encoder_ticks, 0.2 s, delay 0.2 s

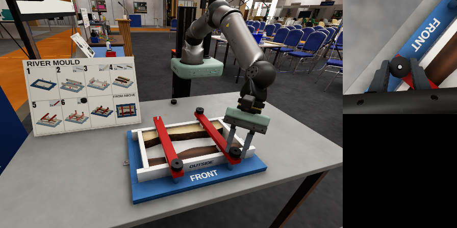R joints 10 66 5 52 -30 43 55, 803 -162 97, 32 -32 -89, -71 -70 0, 32. Torso joints 584. Base. Camera 1081 -446 437, -81 24 -53, 27 96 3
2157,2801,2103,2641,1708,2541,2679,32,584,0,0,2048

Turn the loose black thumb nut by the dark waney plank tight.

2130,2833,2069,2576,1723,2612,2775,52,584,0,0,2048
